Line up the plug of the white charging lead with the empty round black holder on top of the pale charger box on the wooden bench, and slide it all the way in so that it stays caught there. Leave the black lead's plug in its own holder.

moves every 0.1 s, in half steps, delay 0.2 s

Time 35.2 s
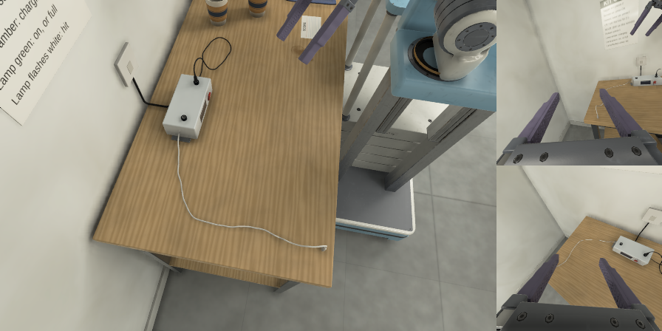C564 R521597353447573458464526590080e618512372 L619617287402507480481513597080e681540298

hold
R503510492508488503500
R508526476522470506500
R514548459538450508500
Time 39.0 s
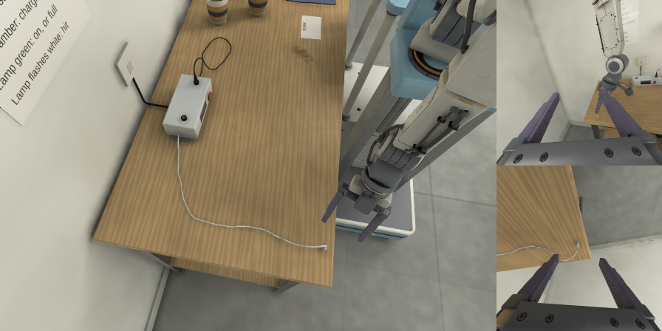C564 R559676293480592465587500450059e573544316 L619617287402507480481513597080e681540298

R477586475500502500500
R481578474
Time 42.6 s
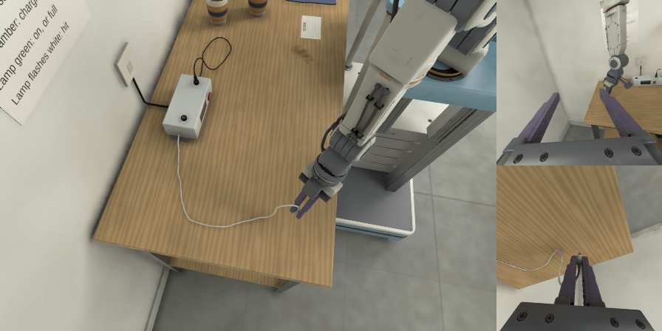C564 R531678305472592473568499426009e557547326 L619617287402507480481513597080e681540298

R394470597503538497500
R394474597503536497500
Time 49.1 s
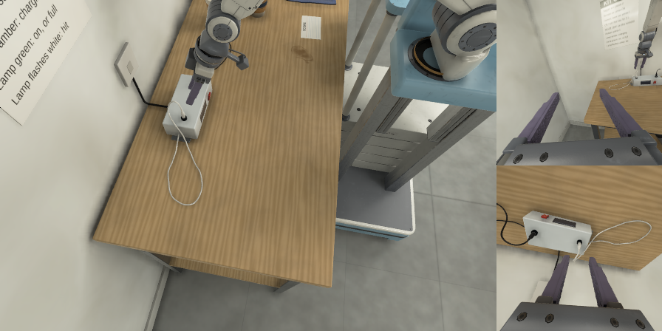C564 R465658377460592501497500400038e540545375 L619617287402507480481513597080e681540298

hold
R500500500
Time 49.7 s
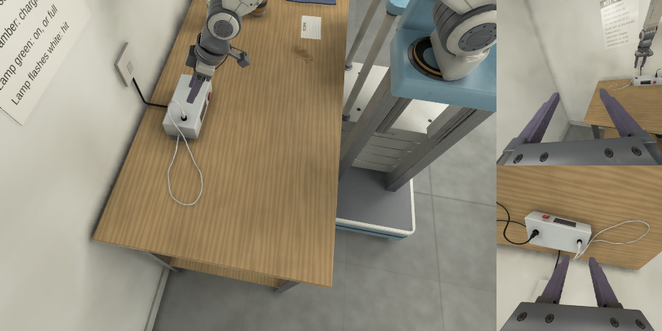C564 R465658377460592501497500400038e540545375 L619617287402507480481513597080e681540298

hold
hold
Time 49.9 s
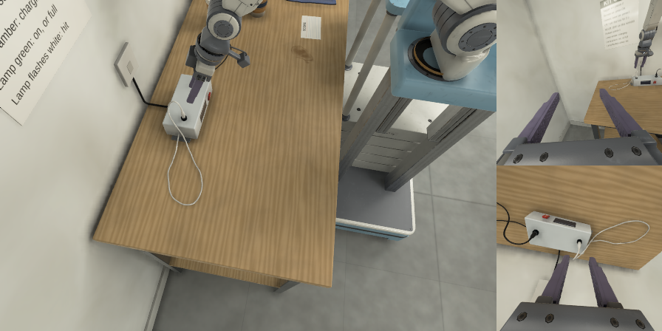C564 R465658377460592501497500400038e540545375 L619617287402507480481513597080e681540298

hold
hold
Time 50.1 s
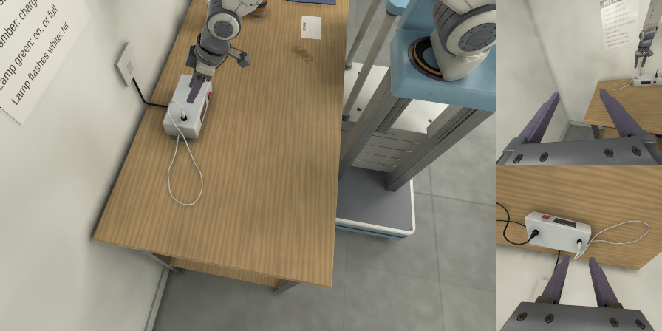C564 R465658377460592501497500400038e540545375 L619617287402507480481513597080e681540298

done
